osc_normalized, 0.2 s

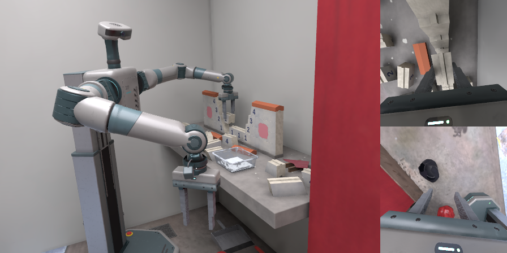R 541 -608 100, 0 -1 -100, -98 18 0, 67. L 561 611 141, 0 0 -100, 83 56 -1, 49. Base. Camera 687 -1363 592, -19 95 -25, 98 18 -6

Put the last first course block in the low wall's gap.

[0.000, 0.000, 0.000, 0.000, 0.000, 0.000, -0.05, 0.005, -0.005, -0.157, 0.011, -0.009, 0.017, 0.39, 0.000, 0.000, 0.000]
